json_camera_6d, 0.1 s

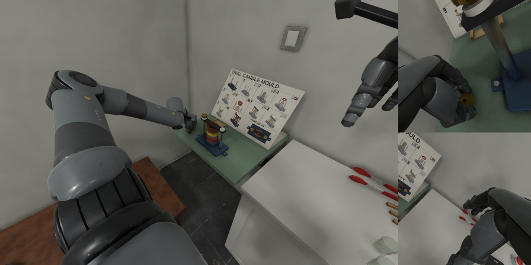R 304 -46 290, 0 78 63, 77 -40 49, 96, tips 17 -13 122, 29 106 124, 6 107 125, -18 107 121. L -46 -15 847, -1 78 63, -43 57 -70, 20, tips 17 -27 123, 25 -63 125, 6 -65 124, -13 -41 60. Camera 541, 0 -78 -63
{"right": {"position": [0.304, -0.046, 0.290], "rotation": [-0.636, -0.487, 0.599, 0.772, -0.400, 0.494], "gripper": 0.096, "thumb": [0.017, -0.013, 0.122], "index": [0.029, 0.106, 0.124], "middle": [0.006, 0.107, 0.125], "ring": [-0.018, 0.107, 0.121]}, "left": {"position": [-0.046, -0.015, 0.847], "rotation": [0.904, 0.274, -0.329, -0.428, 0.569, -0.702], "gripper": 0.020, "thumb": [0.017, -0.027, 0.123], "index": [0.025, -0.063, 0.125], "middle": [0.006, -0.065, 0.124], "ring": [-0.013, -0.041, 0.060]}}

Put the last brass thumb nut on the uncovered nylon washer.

{"right": {"position": [0.304, -0.046, 0.289], "rotation": [-0.635, -0.487, 0.599, 0.772, -0.400, 0.493], "gripper": 0.096, "thumb": [0.017, -0.013, 0.122], "index": [0.029, 0.106, 0.124], "middle": [0.006, 0.107, 0.125], "ring": [-0.018, 0.107, 0.121]}, "left": {"position": [-0.044, -0.032, 0.831], "rotation": [0.907, 0.269, -0.323, -0.420, 0.571, -0.705], "gripper": 0.005, "thumb": [0.018, -0.034, 0.122], "index": [0.025, -0.059, 0.124], "middle": [0.006, -0.062, 0.123], "ring": [-0.013, -0.042, 0.058]}}
